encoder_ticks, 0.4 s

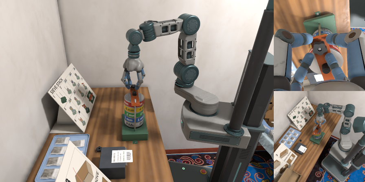R joints 45 -72 -1 109 -1 73 -109, 456 23 1057, 0 0 -100, -72 69 1, 44, tips 0 -31 158, 31 0 157, 0 31 157, -31 0 158. Torso joints 591. Base. Camera 264 956 1529, 16 -87 -47, -98 -19 2
2565,1230,2033,3286,2037,2873,810,44,0,-31,158,31,0,157,0,31,157,-31,0,158,591,0,0,2048

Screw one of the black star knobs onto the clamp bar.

2580,1206,2042,3277,2047,2873,268,22,0,-19,158,20,0,157,0,19,157,-19,0,158,591,0,0,2048
